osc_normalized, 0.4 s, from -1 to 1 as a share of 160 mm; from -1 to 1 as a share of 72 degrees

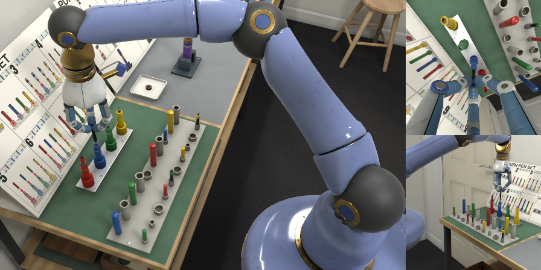R 625 -65 158, 0 0 -100, -50 86 0, 6, tips 0 -11 146, 10 5 147, -9 5 147. Base. Camera 257 420 801, 15 -64 -75, -95 -31 7

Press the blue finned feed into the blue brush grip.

[-0.009, 0.000, -0.120, 0.000, 0.000, 0.000, 1.00, 0.000, 0.000, 0.000, 0.000, 0.000, 0.000, 0.000, 0.000, 0.000, 0.000, 0.000, 0.000]
